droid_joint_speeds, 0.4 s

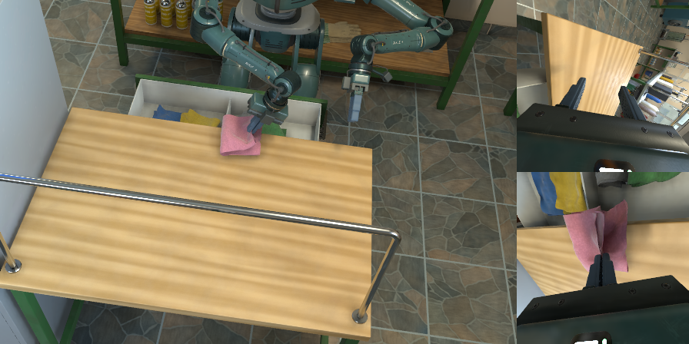R joints 87 -3 -98 59 78 -103 56, 523 -24 866, 4 -41 -91, -9 91 -41, 2. L joints 49 65 -49 129 37 -74 -31, 503 264 947, 76 -1 -65, 65 0 76, 60. Torso joints 336. Base. Camera 1728 38 2210, -61 -1 -79, -11 99 7

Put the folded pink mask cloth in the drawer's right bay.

[-0.11, -0.29, -0.12, -0.37, -0.09, -0.03, -0.06, 1.00, 0.00, 0.00, 0.00, 0.00, 0.00, 0.00, 0.00, 0.45, 0.000, 0.000, 0.000, 0.000]
